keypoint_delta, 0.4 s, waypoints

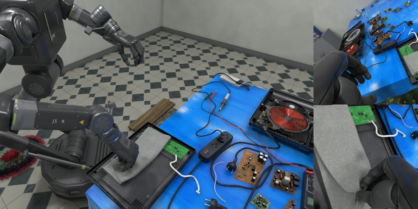R -121 614 435, -28 96 1, 96 28 -6, 0, tips 18 39 126, 22 55 127, 3 50 126, -13 47 121, -28 49 110. L -105 401 775, 23 97 -13, -84 26 47, 28, tips 15 -25 124, 21 -68 125, 4 -68 125, -12 -69 122, -28 -71 109. Camera 667, 0 63 78, 100 0 0

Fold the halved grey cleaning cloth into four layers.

R492512502498499496498499498t499521492i499487495m501493496r500500500l500501500 L500500500t500500500m500499500r500500500l500500501
